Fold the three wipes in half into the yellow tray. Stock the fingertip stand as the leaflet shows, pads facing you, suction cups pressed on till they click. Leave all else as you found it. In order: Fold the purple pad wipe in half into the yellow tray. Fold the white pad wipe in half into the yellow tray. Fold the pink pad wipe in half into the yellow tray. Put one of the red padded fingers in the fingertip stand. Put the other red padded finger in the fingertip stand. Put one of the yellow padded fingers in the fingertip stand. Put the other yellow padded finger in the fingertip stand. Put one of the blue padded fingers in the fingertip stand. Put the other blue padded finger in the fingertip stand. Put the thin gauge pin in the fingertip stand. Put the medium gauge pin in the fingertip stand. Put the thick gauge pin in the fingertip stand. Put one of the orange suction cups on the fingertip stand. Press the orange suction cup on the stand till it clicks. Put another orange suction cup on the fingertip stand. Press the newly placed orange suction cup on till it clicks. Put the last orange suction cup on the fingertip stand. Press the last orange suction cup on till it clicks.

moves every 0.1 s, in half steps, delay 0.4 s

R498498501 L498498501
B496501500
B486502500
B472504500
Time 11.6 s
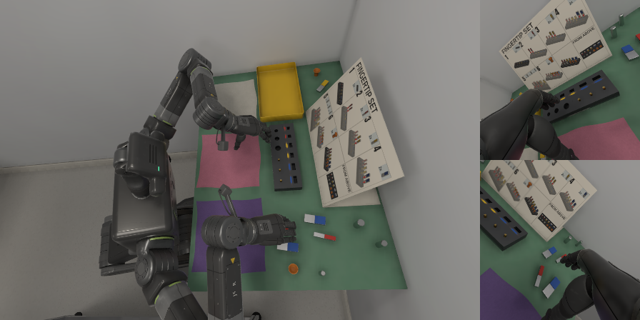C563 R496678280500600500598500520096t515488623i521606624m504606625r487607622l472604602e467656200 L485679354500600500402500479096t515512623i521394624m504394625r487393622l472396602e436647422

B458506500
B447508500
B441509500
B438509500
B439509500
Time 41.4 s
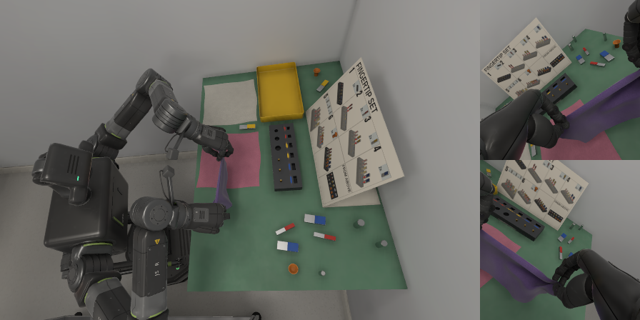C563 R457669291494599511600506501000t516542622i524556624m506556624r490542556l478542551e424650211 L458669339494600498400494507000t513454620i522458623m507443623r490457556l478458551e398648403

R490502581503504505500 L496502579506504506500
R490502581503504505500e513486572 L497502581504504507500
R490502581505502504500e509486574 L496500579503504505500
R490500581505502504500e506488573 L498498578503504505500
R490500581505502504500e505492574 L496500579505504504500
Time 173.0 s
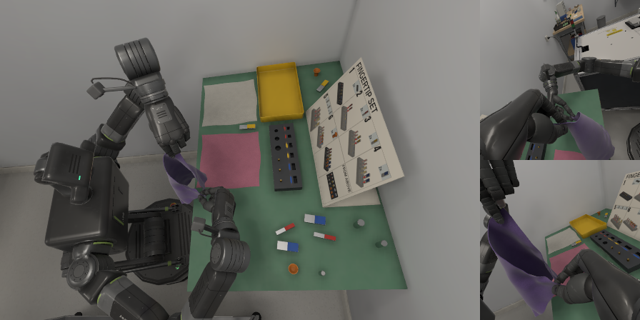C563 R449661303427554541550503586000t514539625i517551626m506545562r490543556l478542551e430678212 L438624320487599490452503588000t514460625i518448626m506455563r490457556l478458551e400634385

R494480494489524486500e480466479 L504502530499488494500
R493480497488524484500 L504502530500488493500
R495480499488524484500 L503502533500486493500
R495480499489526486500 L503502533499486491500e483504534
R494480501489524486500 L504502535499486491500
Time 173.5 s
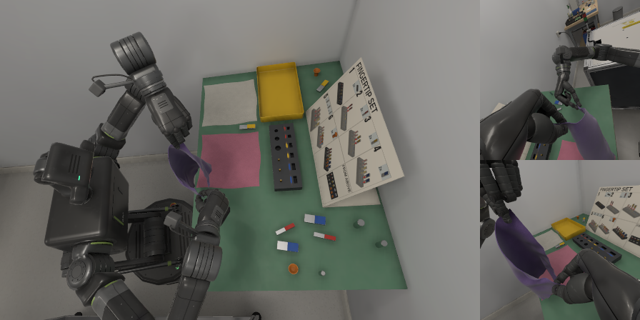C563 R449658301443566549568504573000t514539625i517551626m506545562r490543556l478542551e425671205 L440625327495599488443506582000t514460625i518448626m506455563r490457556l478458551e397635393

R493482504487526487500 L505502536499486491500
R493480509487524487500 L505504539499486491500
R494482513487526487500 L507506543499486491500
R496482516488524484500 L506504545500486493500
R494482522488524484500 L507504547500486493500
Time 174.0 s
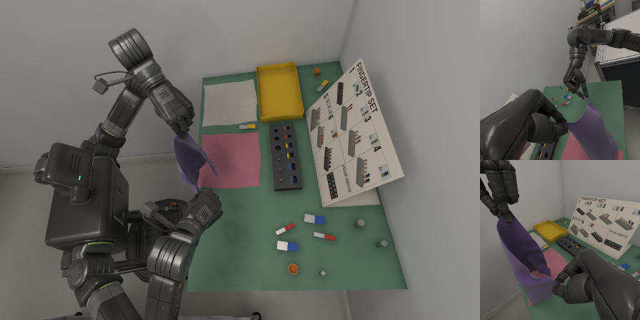C563 R449654301462576552582501558000t514539625i517552626m506545562r490543556l478542551e421663202 L442626335502599488435510575000t514460625i518448626m506455563r490457556l478458551e394637401

R495482526489524486500 L507506551499484491500
R495484531490524487500 L508508553499484491500
R495484535490522487500 L509506555499486491500t504482494i501514494
R498486539490520487500 L508506553499488494500
R497486541491518489500 L508506553500488493500e476512530
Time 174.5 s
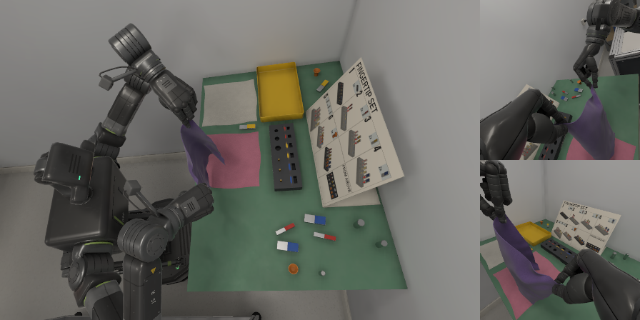C563 R449650304483585550592495540000t514539625i517552626m506545562r490543556l478542551e420655204 L444628345510599489427515567000t513461625i518449626m506455563r490457556l478458551e390640408

R499490545492518491500 L508506553500488493500
R498490548492516491500 L508506553500488493500
R498490548493514492500e502458555 L508508553499488494500
R498490548493514492500 L508508553499488494500
R498490548495514491500 L508506553500488493500
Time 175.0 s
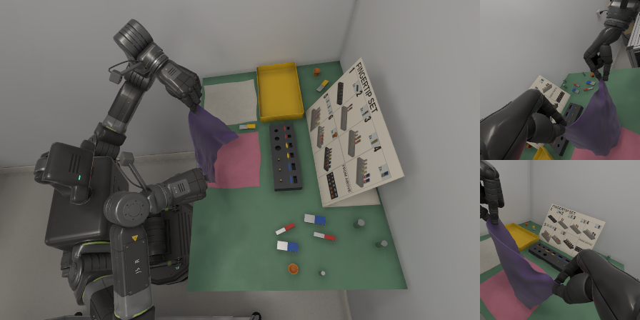C563 R449647313500589545596488524000t514539625i517552626m506545562r490543556l478542551e422645213 L447630358518598490421520558000t509458624i517451625m506455563r490457556l478458551e386644416

R498492548494514490500 L507504551500490493500
R498492548495514491500 L509506550500490493500
R498490548493514492500 L510506552500490493500
R499490549493514492500 L510506552500488493500
R498490548495514491500 L510506552499488494500
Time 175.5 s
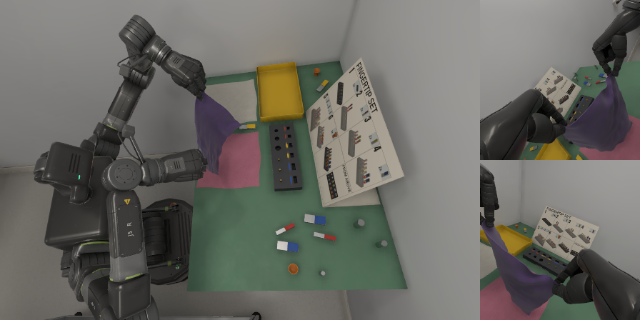C563 R449646324511592539598483513000t514539625i517552626m506545562r490543556l478542551e422635226 L450632372524597492417525549000t510458624i517451625m506455563r490457556l478458551e380648423

R500492547495514491500 L509508550499488494500
R500492547495514491500 L509508550501490495500
R500492547495514491500e481474570 L509506550501490495500
R497490546494514490500 L511506549500488493500
R497490546494514490500 L509506550499488494500e479512515
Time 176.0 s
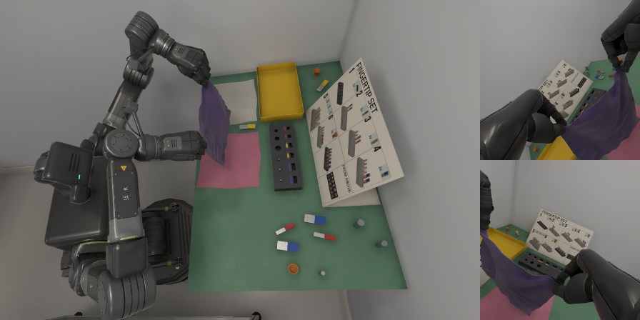C563 R450644336521592532597477503000t514539625i517552626m506545562r490543556l478542551e422628242 L453634385530595493414530542000t510458624i517451625m506455563r490457556l478458551e376652427

R498490548493514492500 L509506550500488493500
R500492547493514492500 L509504550500488493500
R502490546495514491500 L511506549500490493500
R500492542495512491500 L509506546500490496500
R500492539496512493500 L508504542500490496500
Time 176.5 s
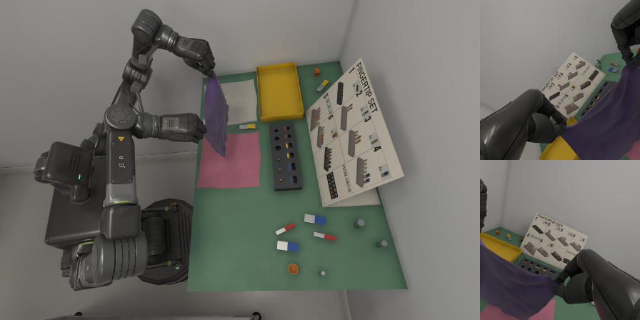C563 R450642348531592524595470493000t514539625i517552626m506545562r490543556l478542551e417623258 L456636398535594496412534534000t510458624i517451625m506455563r490457556l478458551e372656431

R498494536496512493500 L508504537500490496500
R498492532496510493500 L507504535501492495500
R499494529496508493500 L505504532501494495500
R500494523497508495500 L503502528500494496500
R500494519498508497500e478502541 L503500524500494496500
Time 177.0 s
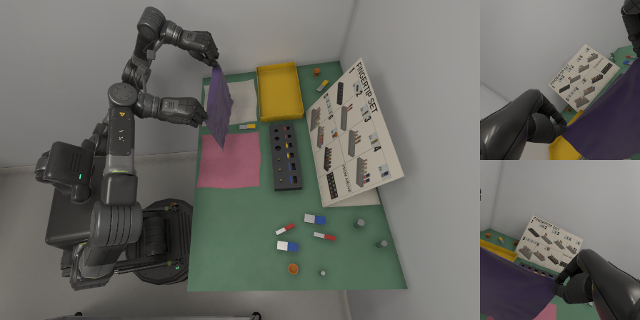C563 R451641359538591516592464484000t514539625i517552626m506545562r490543556l478542551e411622275 L459638410540592499411538526000t510458624i517451625m506455563r490457556l478458551e369659434

R499494517498506497500 L503500521501494497500
R497494511498504497500 L503500517501496497500
R499498505 L503502512
L501500506500498500500
hold
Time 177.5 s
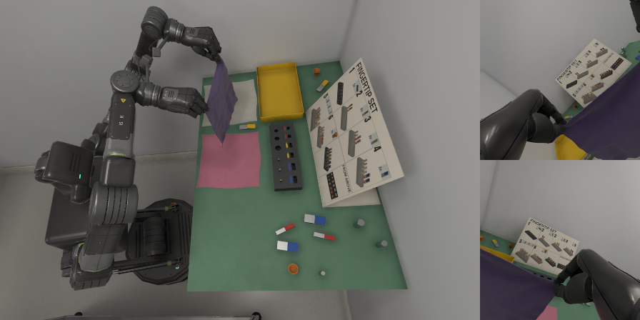C563 R452640366543590510589460479000t514539625i517552626m506545562r490543556l478542551e406623286 L460639417543590501412542521000t510458624i517451625m506455563r490457556l478458551e367661435

hold
hold
L497496499
hold
hold
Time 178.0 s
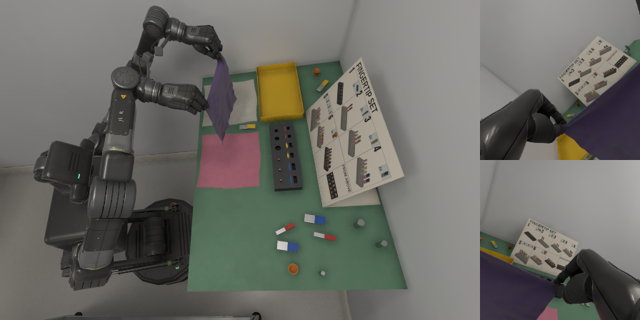C563 R452640367544589509588459478000t514539625i517551626m506545562r490543556l478542551e404623290 L461640420543590502411542520000t510458624i517451625m506455563r490457556l478458551e366661436

hold
hold
hold
R498498497
hold
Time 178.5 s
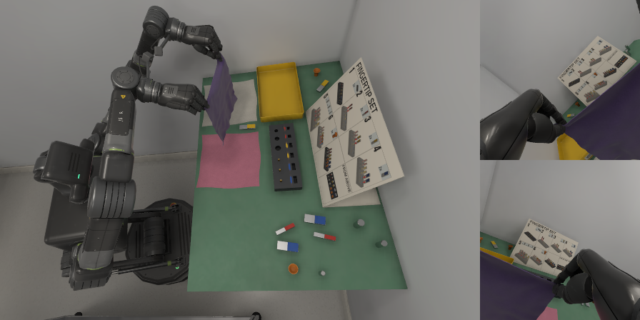C563 R452639367544589509588459478000t514539625i517551626m506545562r490543556l478542551e404623290 L461640420543590502411542520000t510458624i517451625m506455563r490457556l478458551e366661436

hold
R498498497
hold
hold
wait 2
R499498494
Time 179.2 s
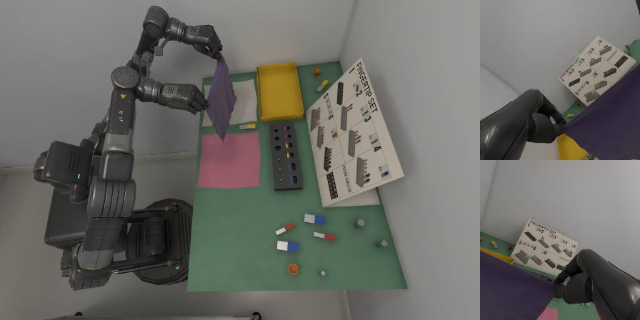C563 R452639368544589509588459478000t514539625i517552626m506545562r490543556l478542551e404623290 L461640420543590502411542520000t510458624i517451625m506455563r490457556l478458551e366661436

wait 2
R500498496503500501500
R499498498504500500500
R500498500506500499500
R500498500506500499500
R500498500506500499500
hold
R497498499
hold
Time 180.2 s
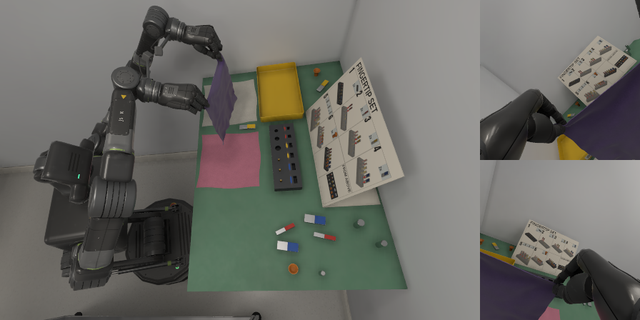C563 R452640369545589511588459477000t514539625i517552626m506545562r490543556l478542551e404623290 L461640420543590502411542520000t510458624i517451625m506455563r490457556l478458551e366661436

hold
hold
hold
R499498494
R498498492
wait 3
B501500501
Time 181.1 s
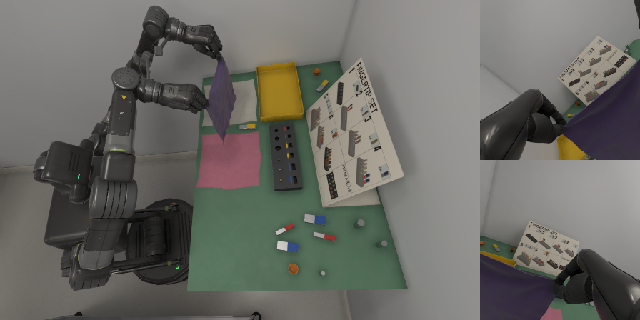C563 R452640369545588513588459476000t514539625i517552626m506545562r490543556l478542551e405623290 L461640420543590502411542520000t510458624i517451625m506455563r490457556l478458551e366661436

B507500504
B518500509
B531500516
B541500522
L507502500500500500500 B549501526
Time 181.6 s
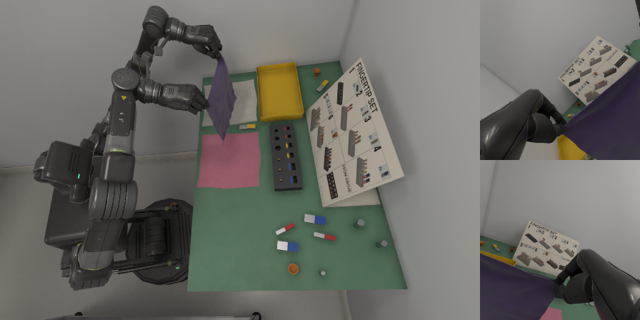C563 R452640369545588513588459477000t514539625i517552626m506545562r490543556l478542551e405623289 L461640420543590502411542520000t510458624i517451625m506455563r490457556l478458551e366661436

B555501529
L497496499 B557501530
B556501530
B551501528
B545501524
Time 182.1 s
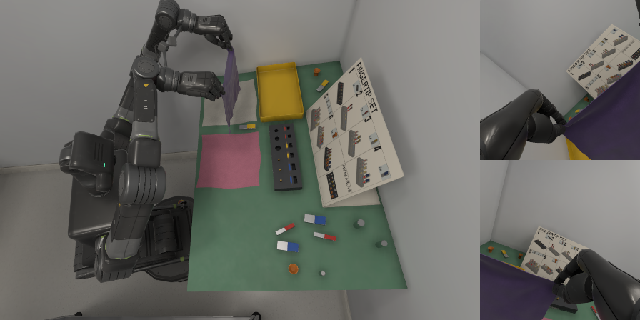C563 R466640382544588517590459483000t514539625i517552626m506545562r490543556l478542551e422624298 L472640434543590505410542513000t510458624i517451625m506455563r490457556l478458551e374661441

B536501519
B525500513
B512500507
hold
hold
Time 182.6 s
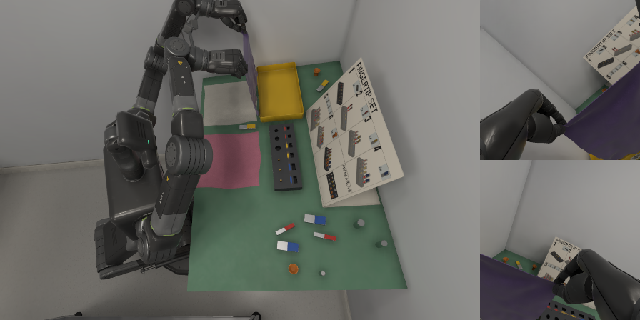C563 R483640402542588521591459492000t514539625i517552626m506545562r490543556l478542551e448623314 L484640454542590509409542504000t510458624i517451625m506455563r490457556l478458551e386661452

hold
hold
hold
hold
hold
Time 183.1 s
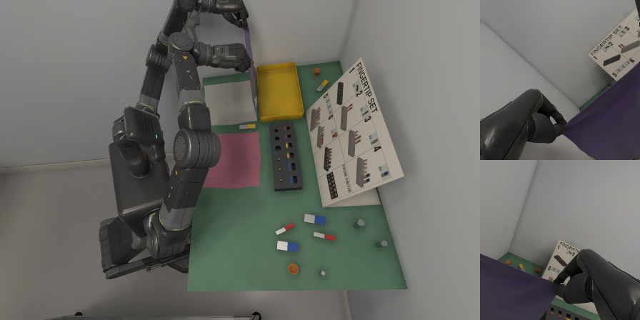C563 R485639405542588522591459493000t514539625i517552626m506545562r490543556l478542551e454623319 L484639458543590510410543503000t510458624i517451625m506455563r490457556l478458551e388661455

hold
hold
hold
hold
hold
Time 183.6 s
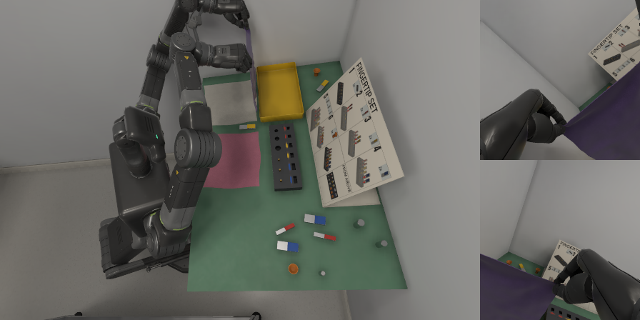C563 R486640406542588522591459493000t514539625i517552626m506545562r490543556l478542551e455623319 L485640458542590510409542503000t510458624i517451625m506455563r490457556l478458551e389661455

L498496497
hold
hold
hold
hold
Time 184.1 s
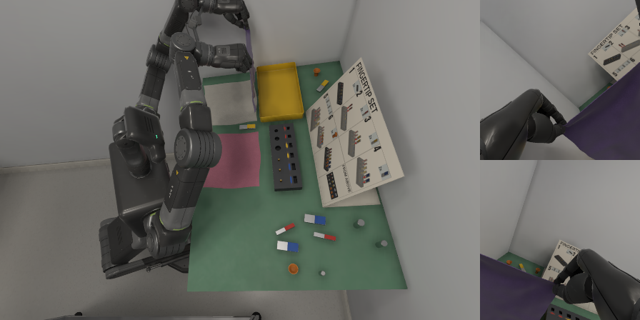C563 R486640406541588522591459493000t514539625i517551626m506545562r490543556l478542551e455623319 L485640458542590510409542503000t510458624i517451625m506455563r490457556l478458551e389661455

hold
hold
hold
hold
hold
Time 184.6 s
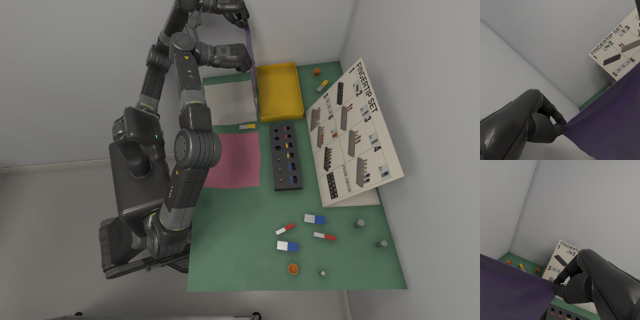C563 R486640406541588522591459493000t514539625i517552626m506545562r490543556l478542551e455623319 L485640458542590510409542503000t510458624i517451625m506455563r490457556l478458551e389661455

hold
R505498497 L505498497
R512500497503500501500 L512500497
R519502496 L517500497
R523502496504500502500 L520500498501500502500
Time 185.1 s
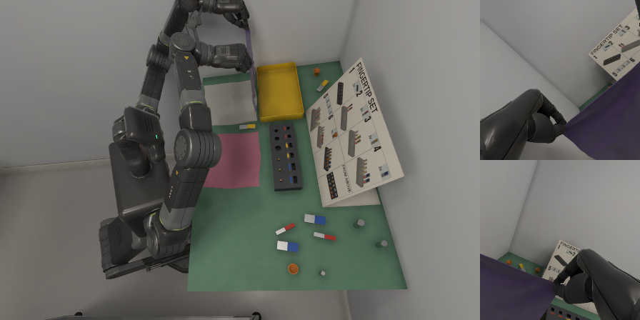C563 R486640406541588522591459493000t514539625i517552626m506545562r490543556l478542551e455623319 L485640458542590510409542503000t510458624i517451625m506455563r490457556l478458551e389661455

R526502496505500501500 L522500498
R528502497 L524502497501500502500
R527506498505500501500 L525506499501498502500
R525508499 L525510499
R521516499504500502500 L521514499499498503500
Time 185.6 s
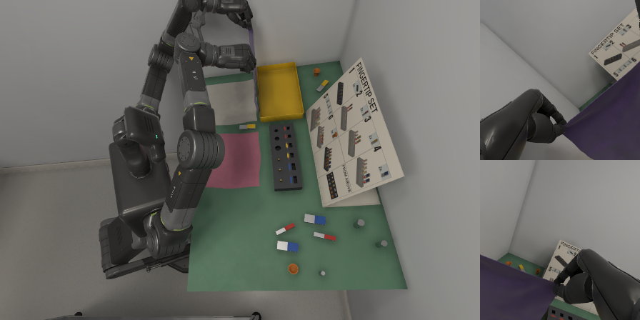C563 R491640406541588524591460492000t514539625i517552626m506545562r490543556l478542551e457625318 L489640458542590510409542503000t510458624i517451625m506455563r490457556l478458551e392661454

R516520500502500503500 L514520501500500504500
R510524501502500503500 L508524502500500504500
R507526503500500504500 L507526503500500504500
R505528504 L505524504
R507526503500498504500 L507524503500500504500
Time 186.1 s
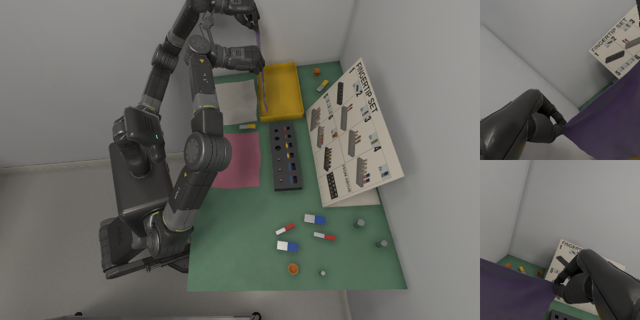C563 R496643406539588526592462491000t514539625i517552626m506545562r490543556l478542551e460626318 L494643459540591510408540502000t510458624i517451625m506455563r490457556l478458551e396661453

R510524501500498504500e508510502 L510524501500498504500
R516520500500498504500 L514522501500498504500
R521518499500498504500 L521518499500500504500
R524514497500498507500 L525514499501500506500
R527512498 L528512497501500506500
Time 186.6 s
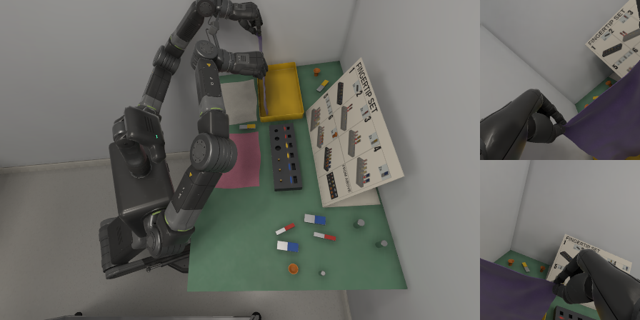C563 R498650408536589527593465492000t514539625i517552626m506545562r490543556l478542551e463630318 L496650460536593510407536502000t510458624i517451625m506455563r490457556l478458551e396663454

R528510497501498506500 L527510498501498506500
R526510496500498504500 L525508499499498505500
R526510496500498504500 L526508496500500504500
R524508497500500504500 L524508497500500504500
R524508497500500504500 L524508497500500504500
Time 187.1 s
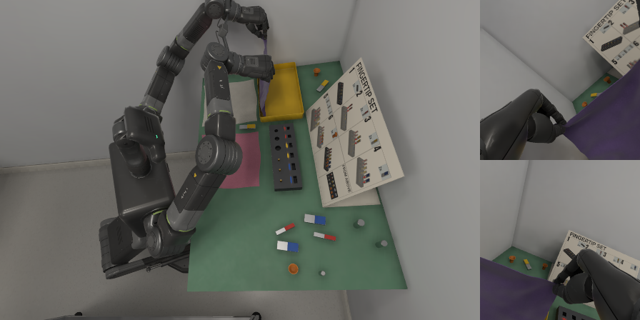C563 R504655409532591527595469493000t514540625i517552626m506545562r490543556l478542551e466632318 L502655460532594511405532502000t510458624i517451625m506455563r490457556l478458551e401663452

R521508497500500504500 L521506497500498504500
R519506496500498504500 L519504496500498504500
R517504497 L517504497
R514504496 L515504498502500503500
R512504497501500502500 L512504497
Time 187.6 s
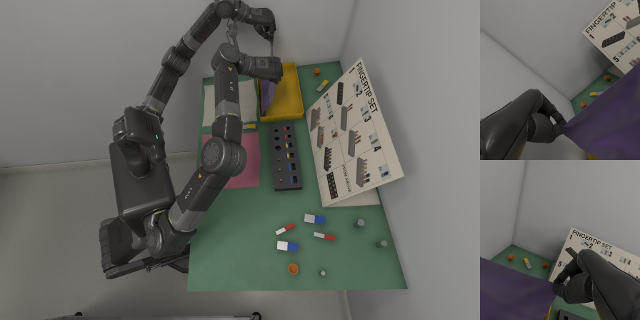C563 R510658409527592527596473494000t514540625i517552626m506545562r490543556l478542551e469635318 L508658461528596510404528501000t510458624i517451625m506455563r490457556l478458551e408662449

R511502498 L510502497501500502500
R510502497501498502500 L508500498
R505500497499498503500 L506500499501500502500
hold
hold
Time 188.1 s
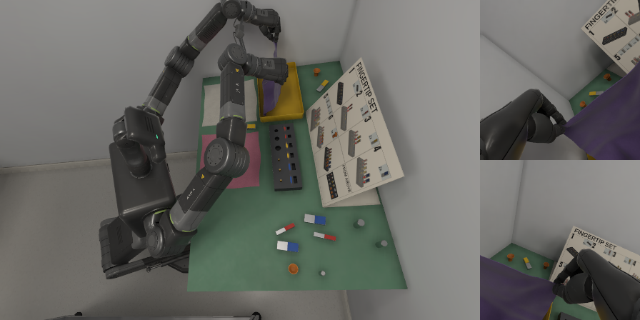C563 R514659409525593527597476495000t514540625i517552626m506545562r490543556l478542551e470637318 L512659461525596511403525501000t510458624i517451625m506455563r490457556l478458551e412661446

R498498497 L498498497
hold
hold
hold
hold
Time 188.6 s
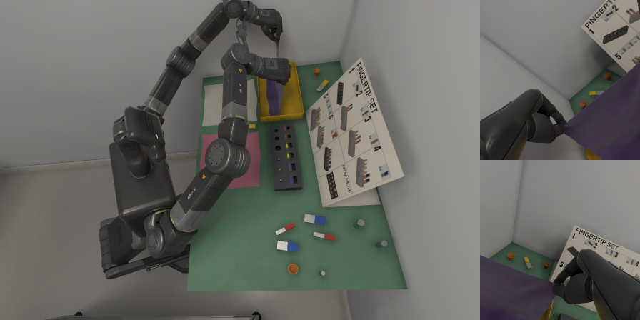C563 R515660409523593527597477496000t514540625i517552626m506545562r490543556l478542551e471638319 L513660461524596511403524501000t510458624i517451625m506455563r490457556l478458551e414660445

L499496494
L500496493
Le499492498
hold
hold
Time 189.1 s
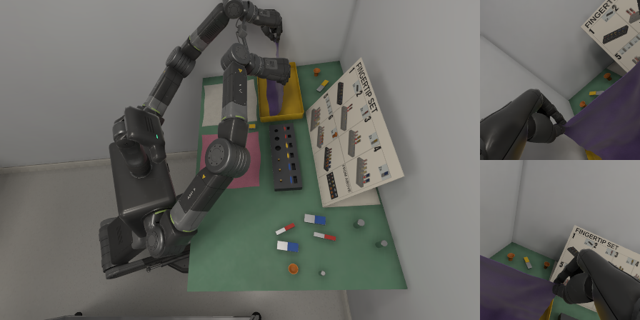C563 R515660409523593527597477496000t514540625i517552626m506545562r490543556l478542551e471638319 L513660461524596511403524501000t510458624i517451625m506455563r490457556l478458551e414660445

hold
hold
hold
hold
hold
hold
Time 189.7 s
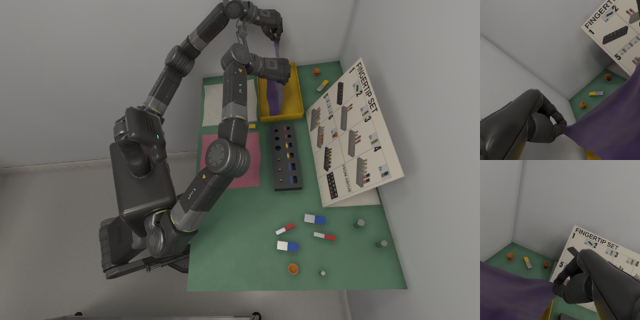C563 R515660409523593527597477496000t514540625i517552626m506545562r490543556l478542551e471638319 L514660460524596511403524501000t510458624i517451625m506455563r490457556l478458551e413659446

R503504498 L502502496498500501500
R510510497e500504504 L510510497499500503500
R517518497501500502500 L517516497
R520520498 L520520498502498503500
R522524498500498504500 L521522499
R522524498 L522524498502500503500
R522524498 L523524500500500504500
R522526498501500502500 L524524497
